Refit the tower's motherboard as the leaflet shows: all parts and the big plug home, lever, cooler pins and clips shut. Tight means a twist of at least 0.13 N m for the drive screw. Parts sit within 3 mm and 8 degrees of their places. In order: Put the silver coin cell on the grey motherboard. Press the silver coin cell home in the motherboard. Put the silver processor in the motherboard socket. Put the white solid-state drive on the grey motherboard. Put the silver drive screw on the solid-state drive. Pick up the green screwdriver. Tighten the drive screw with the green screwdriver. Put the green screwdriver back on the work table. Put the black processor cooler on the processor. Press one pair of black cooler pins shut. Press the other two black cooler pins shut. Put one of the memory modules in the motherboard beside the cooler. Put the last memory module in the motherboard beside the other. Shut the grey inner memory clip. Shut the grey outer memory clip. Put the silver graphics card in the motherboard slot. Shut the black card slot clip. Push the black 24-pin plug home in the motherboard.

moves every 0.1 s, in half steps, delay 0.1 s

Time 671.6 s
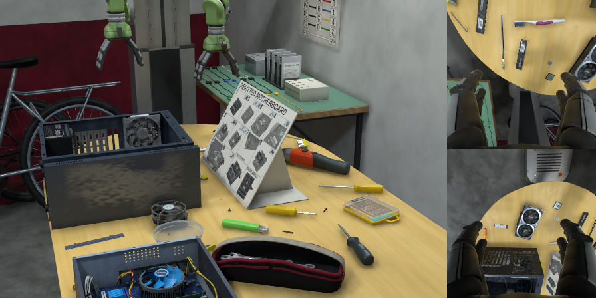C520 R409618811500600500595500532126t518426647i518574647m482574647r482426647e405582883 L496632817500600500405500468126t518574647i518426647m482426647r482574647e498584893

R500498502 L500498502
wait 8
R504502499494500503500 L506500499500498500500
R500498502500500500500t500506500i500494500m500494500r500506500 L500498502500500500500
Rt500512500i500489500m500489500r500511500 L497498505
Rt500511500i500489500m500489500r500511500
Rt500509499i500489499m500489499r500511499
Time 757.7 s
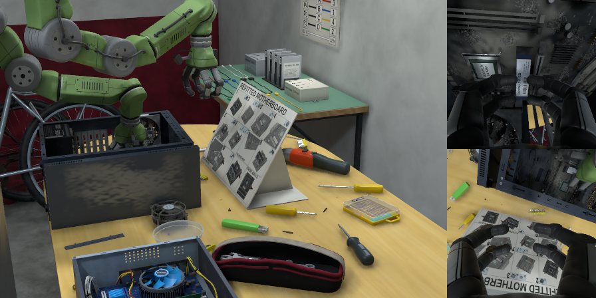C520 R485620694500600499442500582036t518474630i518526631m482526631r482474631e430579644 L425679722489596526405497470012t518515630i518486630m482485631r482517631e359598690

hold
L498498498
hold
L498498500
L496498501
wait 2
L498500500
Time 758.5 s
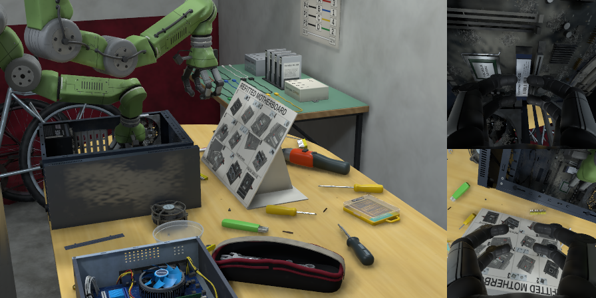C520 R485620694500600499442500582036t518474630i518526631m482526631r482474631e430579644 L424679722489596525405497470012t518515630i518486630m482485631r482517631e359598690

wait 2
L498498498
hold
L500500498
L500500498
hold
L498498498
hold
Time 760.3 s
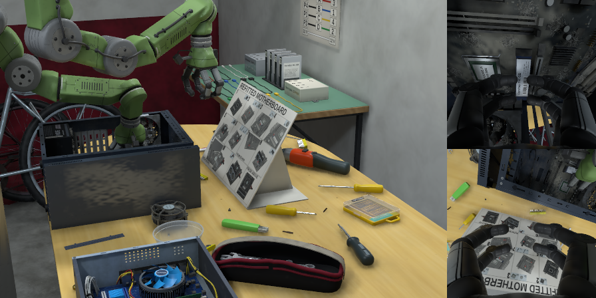C520 R485620694500600499442500582036t518474630i518526631m482526631r482474631e430579644 L425680722489596525405497470012t518515630i518486630m482485631r482517631e359598690

L500500500491500497500
L498502500493500497500
L498500498493500497500
L498500498493500497500
L498500498496500499500
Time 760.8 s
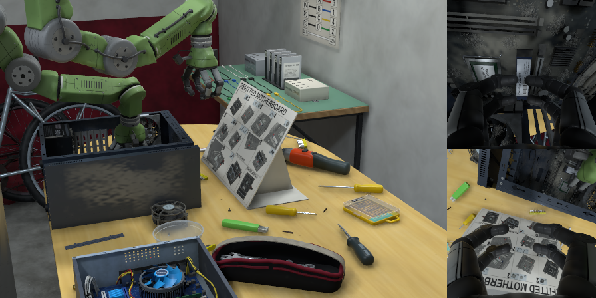C520 R485620694500600499442500582036t518474630i518526631m482526631r482474631e430579644 L425680722491598520405497470009t518512628i518487630m482485630r482517631e358598691

L497500496496500499500
Lt500500501
hold
L495498497
hold
L498498498500500500500
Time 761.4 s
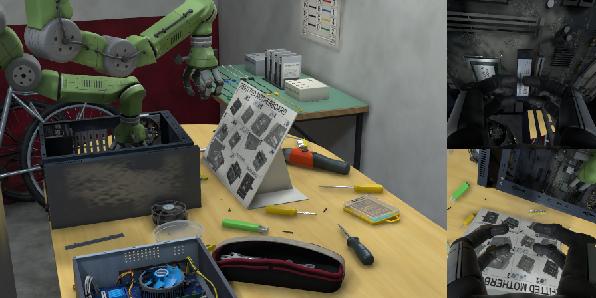C520 R485620694500600499442500582036t518474630i518526631m482526631r482474631e430579644 L425681722491598517405497470004t518508626i518488630m482486630r482518631e358598691

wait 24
Li500512492r500482490
Lt500504501i500507495m500508495r500487493
Lt500509503i500497498m500499498r500496497
Lt500512504i500492500m500494500r500502499
Li500491501m500493501r500504500
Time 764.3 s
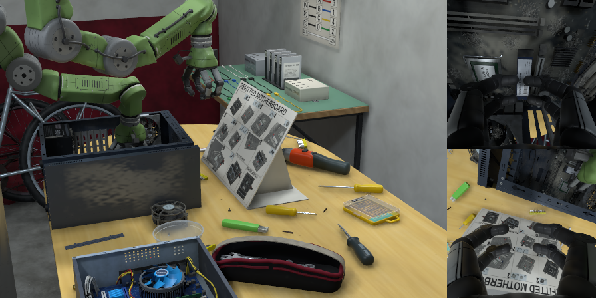C520 R485620694500600499442500582036t518474630i518526631m482526631r482474631e430579644 L425681722491598517405497470006t518510627i518488630m482486630r482518631e358598691

Lt500507503i500491501m500494501
Lt500505502i500492501m500496500
Lr500501500
Lt500504502i500494501m500499500
L498498500m500501500
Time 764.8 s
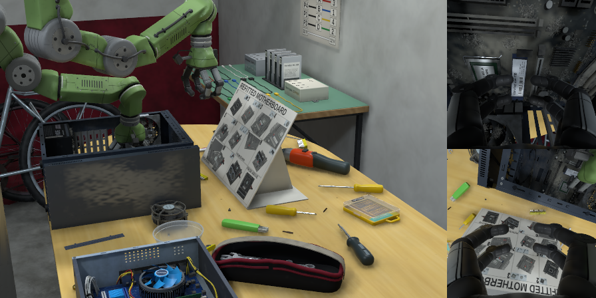C520 R485620694500600499442500582036t518474630i518526631m482526631r482474631e430579644 L425681722491598517405497470025t518520630i518480630m482476631r482521631e358598691

L498496500i500495501
L498484500m500502500
L500474500m500503500
L502470502t500499500i500497500m500504500
L496480499t500498499i500502500
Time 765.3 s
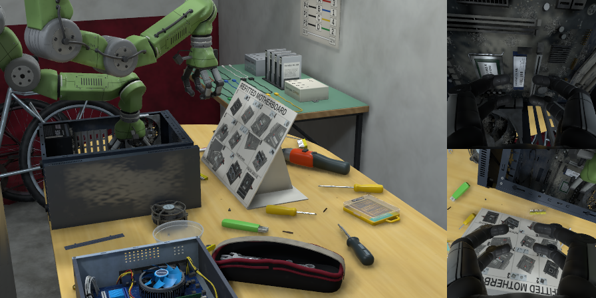C520 R485620694499600499442500582036t518474630i518526631m482526631r482474631e430578644 L425677722491598517405497470032t518523632i518475631m482478631r482521631e358598691

Li500504499m500501500
L498496500
L500498500
hold
hold
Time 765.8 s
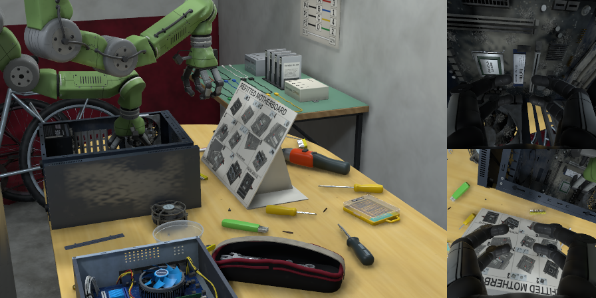C520 R485620694500600499442500582036t518474630i518526631m482526631r482474631e430579644 L425675722491598517405497470027t518522631i518478631m482479631r482521631e357598691

hold
hold
L495494495490500504500t500503500i500496500m500496500r500504500
L494492491483500507500t500509501i500491500m500490500r500509500
L494490489479502508500t500513504i500486505m500485505r500514505
L492492489479502510500t500511504
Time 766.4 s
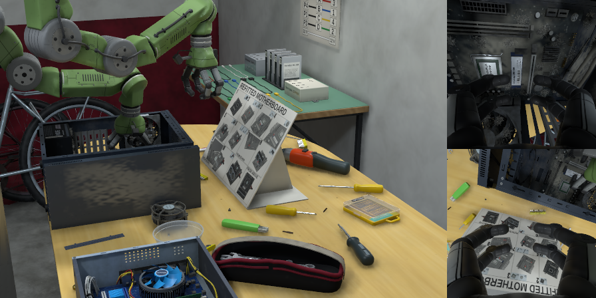C520 R485620694500600499442500582036t518474630i518526631m482526631r482474631e430579644 L424674720489599511405492470034t518525631i518475631m482476631r482524631e359598692

L492496491479500510500t500506503
L492502491483500507500m500498501
L495508495490500504500
L498510498
L498506498
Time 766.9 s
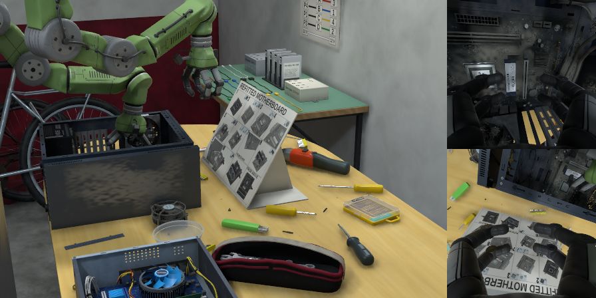C520 R485620694500600499442500582036t518474630i518526631m482526631r482474631e430579644 L423675718482598495406481473055t518535635i518464635m482464636r482535636e363595696

hold
hold
hold
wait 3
L491498497500500498500t500503505i500495507m500495506r500505506
L487496496499500496500t500510511i500490511m500490511r500510511
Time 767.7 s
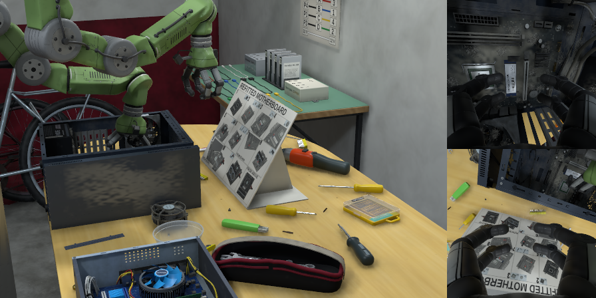C520 R485620694500600499442500582036t518474630i518526631m482526631r482474631e430579644 L423676718482598495405481473056t518536635i518464636m482464636r482536636e364595696

L485494497501500496500t500514510i500489509m500489509r500511509
L485494497501500496500t500514506i500487505m500487505r500513505
L485496497
L485498497500500498500
L489502498501500496500t500502500m500498500
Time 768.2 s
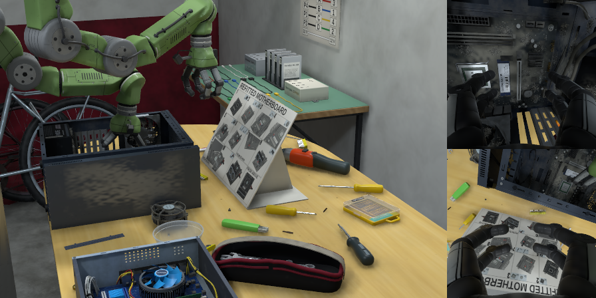C520 R485620694500600499442500582036t518474630i518526631m482526631r482474631e430579644 L420675717485599496405485473090t518553647i518447647m482447647r482553647e358598694

L493508497
hold
hold
hold
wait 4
L496504501
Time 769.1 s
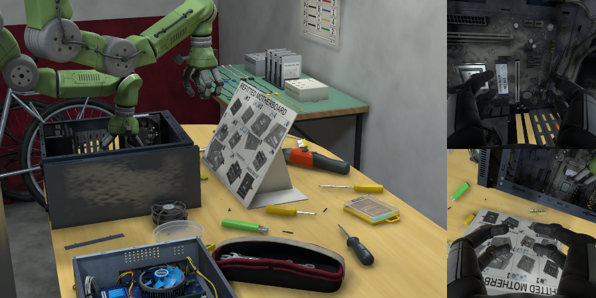C520 R485620694500600499442500582036t518474630i518526631m482526631r482474631e430579644 L419676716487599496405486473092t518554647i518446647m482446647r482554647e356599693

L498506500
L498506500
L498506498
L498504498
L498502498
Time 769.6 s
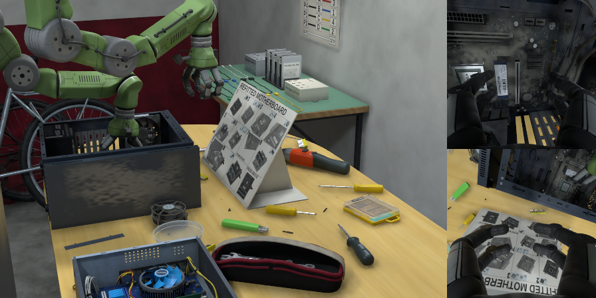C520 R485620694500600499442500582036t518474630i518526631m482526631r482474631e430579644 L419678716486599496405486473092t518554647i518446647m482446647r482554647e356599693

L496500499
L494500499
L494500499
L494500499
L493500497i500501500
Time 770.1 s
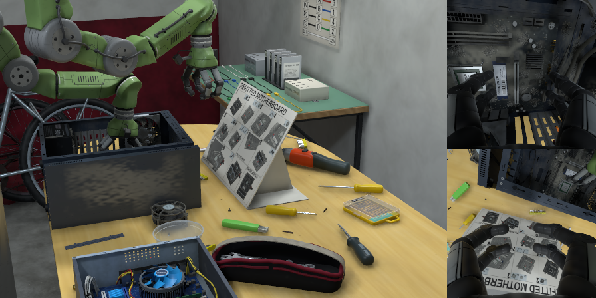C520 R485620694500600499442500582036t518474630i518526631m482526631r482474631e430579644 L418678716487599496405486473093t518554647i518445647m482446647r482554647e355599693

L493500497
L494500499
L494500499
hold
hold
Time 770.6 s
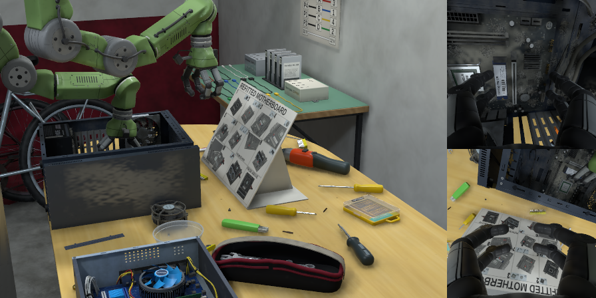C520 R485620694500600499442500582036t518474630i518526631m482526631r482474631e430579644 L417678716487599496405486473092t518554647i518446647m482446647r482554647e354599693

hold
Lm500501500
hold
hold
L496500499500498500500i500501500
hold
L496498499
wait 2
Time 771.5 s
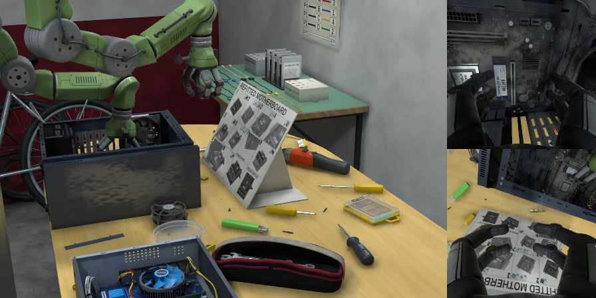C520 R485620694500600499442500582036t518474630i518526631m482526631r482474631e430579644 L417678716487599496405487472092t518554647i518446646m482446646r482554647e354600693

Li500499500
L498500498
hold
L500498500
L502498502
L504496501
L504494501
L502488500
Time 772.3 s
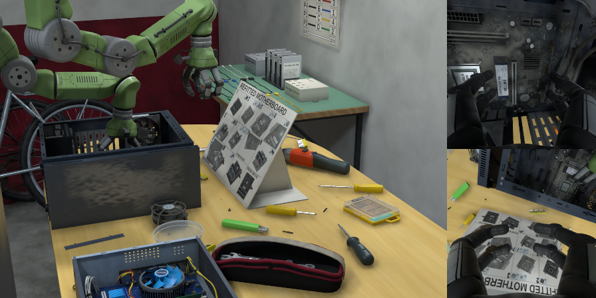C520 R485620694500600499442500582036t518474630i518526631m482526631r482474631e430579644 L417678716487599496405486472092t518554647i518446647m482446646r482554647e354599693

L500484500
L496482499
L494480499
hold
hold
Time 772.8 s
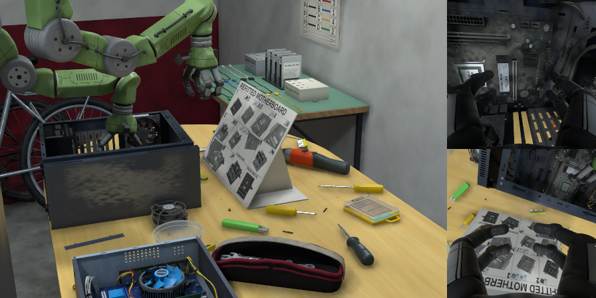C520 R485620694500600499442500582036t518474630i518526631m482526631r482474631e430579644 L418673716487599496405487472092t518554647i518446647m482446646r482554647e354599693

hold
L498498500
hold
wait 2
R506520450500480500500t500505500i500495500m500495500r500506500 L502460500
R515542402500460500500t500510500r500510500 L506420501
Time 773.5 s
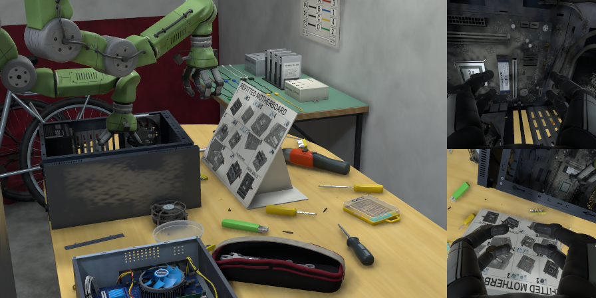C520 R485620694500600499442500582036t518474630i518526631m482526631r482474631e430579644 L418673716487599496405486472092t518554647i518446647m482446646r482554647e354599693

R518548383502454500500t500506500i500495500m500495500r500505500 L508402501
R520548383500454500500t500502500i500495500m500495500r500505500 L504398499
R518550385500454500500t500499500i500495500m500495500r500503500 L500396500
R518550391500456500500t500501500 L496400501
R514544406498462498500t500503500i500497500m500497500 L496414499
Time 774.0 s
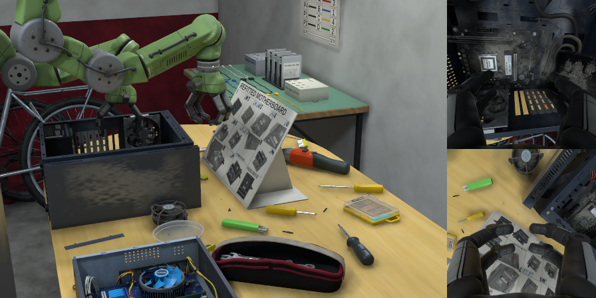C520 R489631667499600500417499555022t518481630i518520631m482520631r482481631e423585629 L419651716488599497405487472093t518554647i518446647m482446646r482554647e354597693

R511538421498466498500t500500499i500498499m500498499r500503499 L494428499
R509536425500468498500t500501500i500499500m500499500r500501500 L491436497
R511542413500464498500i500498499m500498499r500502499 L491458497
R513552398498458498500t500503499i500495498m500494498r500505498 L496484499
R514560392498456498500t500501500i500500501m500501500r500499500
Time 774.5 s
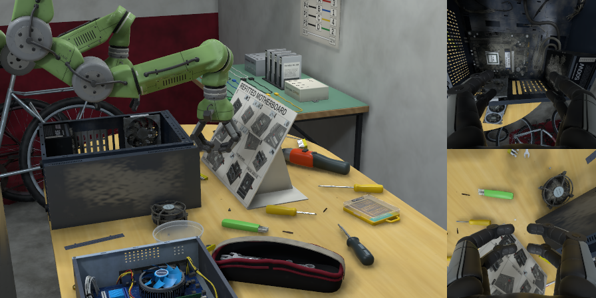C520 R494645640499600501402499519017t518483630i518516630m482516630r482485630e419588622 L418630716487599496405487472093t518554647i518446647m482446646r482554647e355586693

R516562392500456498500i500502501m500502501
R514566394500454498500i500503501
R511566403498456498500
R507542438498472498500
R502512477
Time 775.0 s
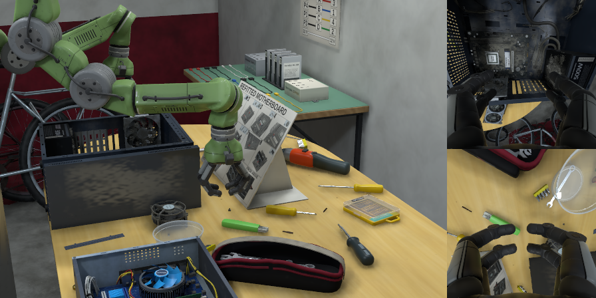C520 R498663612499600501403499477016t518484630i518516630m482516631r482484630e422591616 L418630716487599496405486472093t518554647i518446647m482446646r482554647e355586693

R497498496
hold
R498498502500500498500
hold
R498502500 L498502498
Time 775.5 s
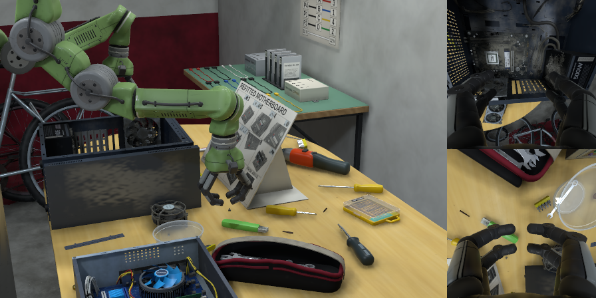C520 R498665609500600500404500473016t518484630i518516630m482516631r482484630e422591616 L418630716487599496405486472093t518554647i518446647m482446646r482554647e355586693

R498514498e502512500 L498514498e502512502
R498530500e502526500 L498532498e502526500
R498542500e502534500 L498544500e502538500
R498540500e502536500 L496540501500500500500e502540502
R496534501e500538500 L496534501e502538502
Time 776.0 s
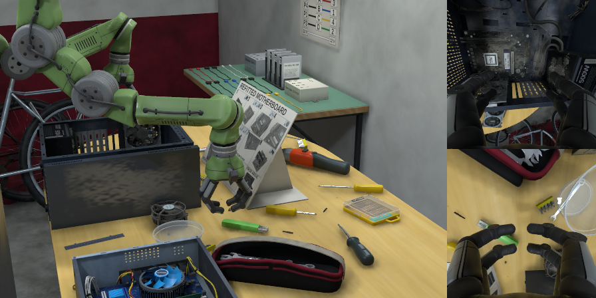C520 R499671609500600500404500473016t518484630i518516630m482516631r482484630e423596616 L418636716487599496405486472093t518554647i518446647m482446646r482554647e355591693

R498522498e498536500 L496526501e502530502
R498508498e500522500 Le502514502
hold
L498498498
hold
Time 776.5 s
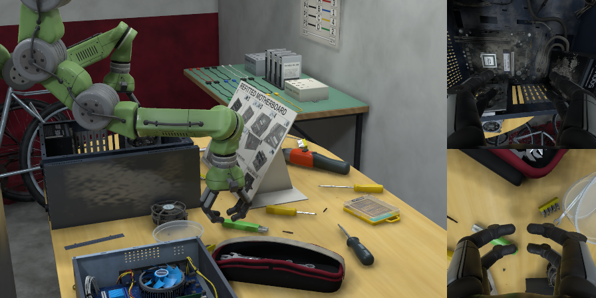C520 R499676609500600500404500473016t518484630i518516630m482516631r482484630e422603616 L418642716487599496405486472093t518554647i518446647m482446646r482554647e355597693

hold
R492470501
R482440503
R458434505
R433444510
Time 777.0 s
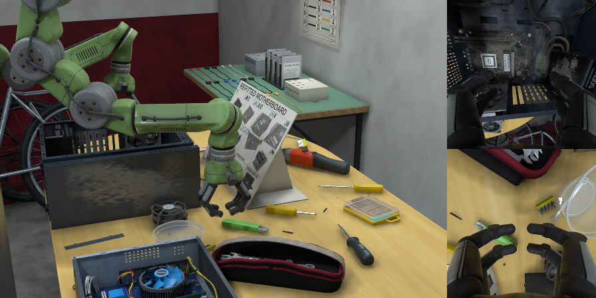C520 R497670609500600500404500473016t518484630i518516630m482516631r482484630e420602616 L418642716486599496405486472093t518554647i518446647m482446646r482554647e355597693

R409468514
R399494516
R407518512498500502500
R422532508
R442538504
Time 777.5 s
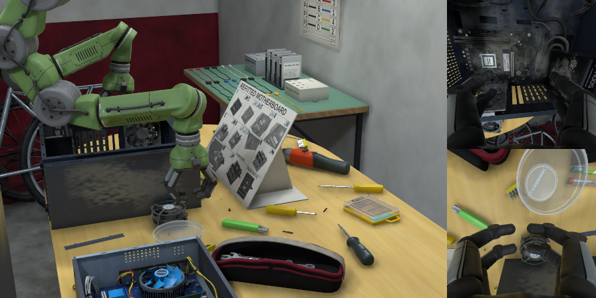C520 R475665612501600500404501473016t518484630i518516630m482516631r482484630e398601618 L417642716487599496405486472093t518554647i518446647m482446646r482554647e355597693

R459540499
R471540495
R479538496
R487534496
R491530495
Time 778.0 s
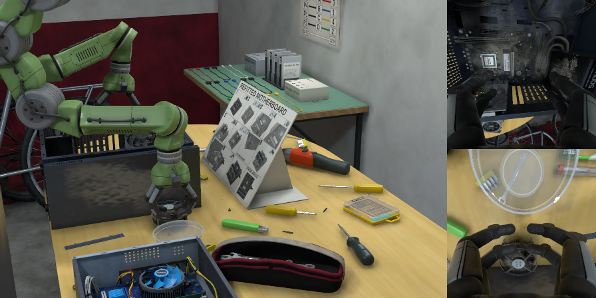C520 R465675612500600500404500473016t518484630i518516630m482516631r482484630e389603619 L418642716487599496405486472093t518554647i518446647m482446646r482554647e355597693

R493528497
R496526499
R498514498
hold
R498498500
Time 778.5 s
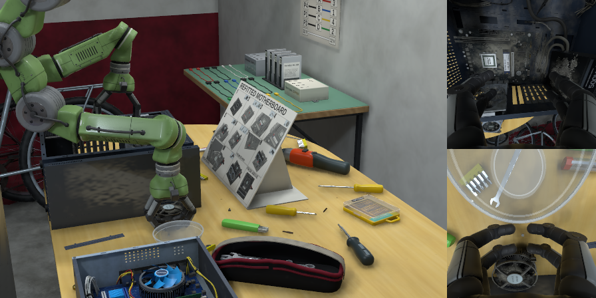C520 R464683612499600500404499473016t518484630i518516630m482516631r482484630e389604619 L418642716487599496405486472093t518554647i518446647m482446646r482554647e355597693

hold
hold
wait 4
R497514496
R495528495502498498500
R495528497
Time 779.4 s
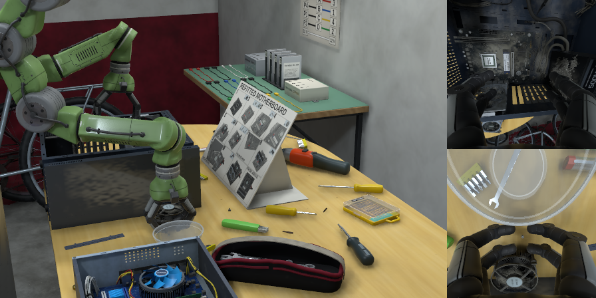C520 R464685612500600500404500473016t518484630i518516630m482516631r482484630e389605619 L418642716487599496405486472093t518554647i518446647m482446646r482554647e355597693

R497520496
R498514498
R498512498
hold
hold
